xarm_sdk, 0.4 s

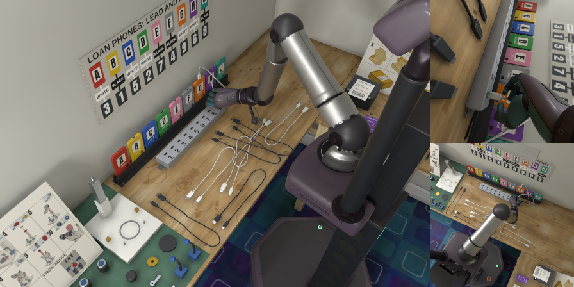R 645 -44 65, 83 -24 -50, 33 94 10, 10, tips 18 30 106, 18 65 108, 6 43 74, -10 40 66, -22 40 57. Base. Camera -175 811 1168, 45 -47 -76, -72 -69 0
arm.set_servo_cartesian([645.2, -44.0, 64.6, 168.1, 59.4, 150.3])
arm.set_gripper_position(85)
arm.move_thumb(17.7, 29.7, 106.3)
arm.move_index(17.8, 65.2, 107.7)
arm.move_middle(5.9, 43.5, 73.9)
arm.move_ring(-10.1, 40.0, 65.7)
arm.move_little(-21.5, 40.0, 57.3)
base.move(0.0, 0.0, 0.0)

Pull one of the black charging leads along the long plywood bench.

arm.set_servo_cartesian([644.6, -43.7, 66.9, 168.1, 59.4, 150.3])
arm.set_gripper_position(82)
arm.move_thumb(17.8, 29.7, 106.1)
arm.move_index(17.7, 64.2, 107.7)
arm.move_middle(5.7, 43.5, 74.2)
arm.move_ring(-10.2, 40.3, 66.2)
arm.move_little(-21.6, 39.0, 59.5)
